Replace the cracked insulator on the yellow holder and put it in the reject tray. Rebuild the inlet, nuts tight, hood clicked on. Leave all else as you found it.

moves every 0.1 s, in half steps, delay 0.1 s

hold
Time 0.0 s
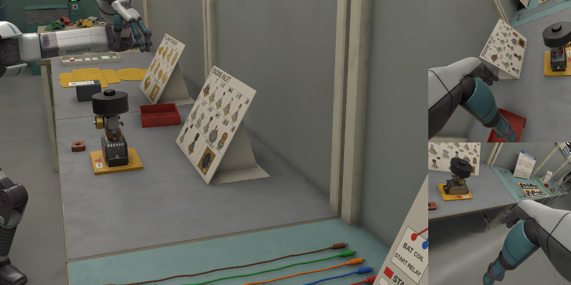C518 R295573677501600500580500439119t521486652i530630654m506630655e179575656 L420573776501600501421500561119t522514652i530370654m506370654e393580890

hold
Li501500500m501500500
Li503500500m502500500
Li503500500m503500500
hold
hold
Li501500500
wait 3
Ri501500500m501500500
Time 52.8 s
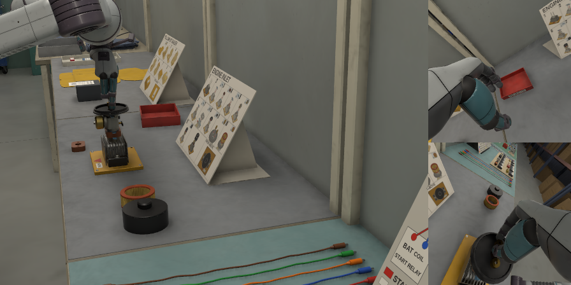C518 R417603679499600500525500403004t523542653i524575655m509556579e416525598 L386574790500600501405500470070t521487653i534397655m509397654e273573834

R495500497501376498500e479490421
R497500497501378498500
R497500497502380499500e465510381
R497502497502384499500
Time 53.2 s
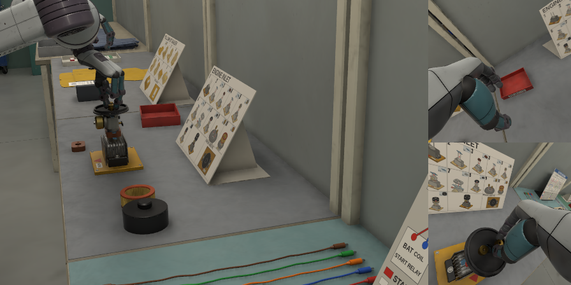C518 R417603679500600500591500458004t523541653i524575655m509556579e412523583 L386574790500600501405500470070t521487653i534397655m509397654e272573834

R497502497504388499500e451536360
R499502496504396501500
R499502496504404501500
R499502496504410501500t499509497i501490496e448532402
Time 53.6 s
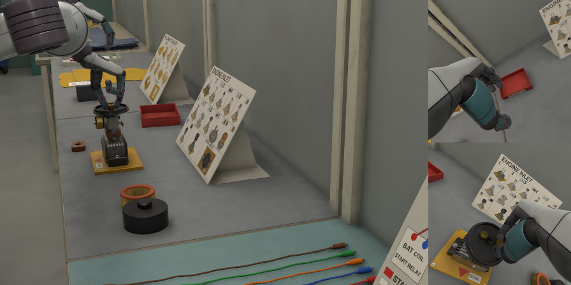C518 R417602678500600499594500534004t523542653i524575655m509556579e404529557 L386574790500600501405500470070t521487653i534397655m509397654e272574834

R501502496505418503500t499504499i500496499e450506428
R501502498503426503500t500499500i501500500
R501502498502430501500i501500500e475516461
R503502497504438501500t500498500
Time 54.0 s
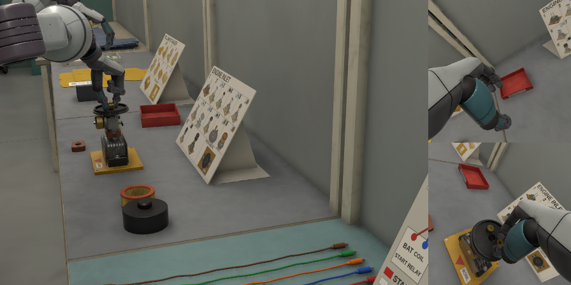C518 R416602678500600499560501580005t523541653i524577655m509556579e395532543 L385574790500600501405500470070t521487653i534397655m509397654e273574834

R502500499505464503500i499500500
R500500500t500497500i499501500
Ri499502500
R500500500500500500500
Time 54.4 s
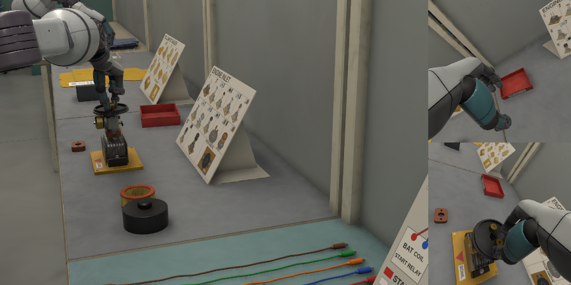C518 R417603678500600501541499591008t523539653i524578655m509556579e393535540 L386574790500600501405500470070t521487653i534397655m509397654e273574834

R500498500500508500500
R500494500500534500500t499499500m500499506e507514504
R498488501500560500500m500498509e516516512
R498486501500572500500m500499508e520492530
